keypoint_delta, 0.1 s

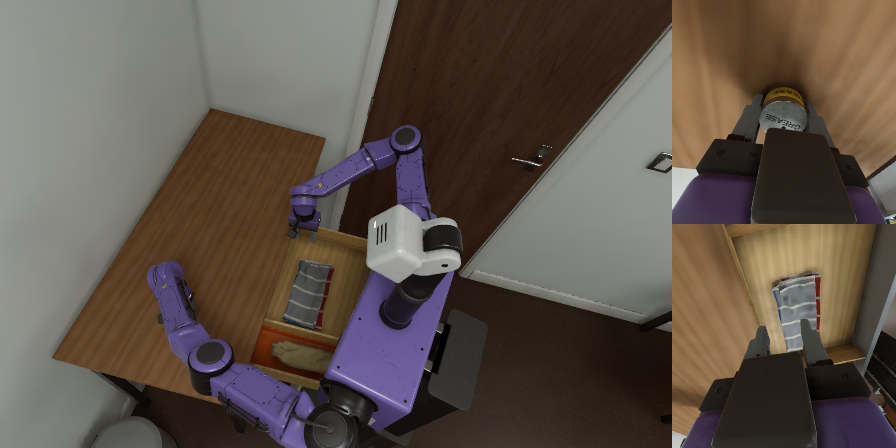R 54 1144 731, 9 100 -2, 97 -10 -21, 46. L -318 1226 487, 0 100 0, 98 0 -22, 57. Base. Camera 1365, 11 82 56, 99 -14 0

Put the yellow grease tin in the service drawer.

R500500500500500500500500500 L500499500494499502506499499 B500500500
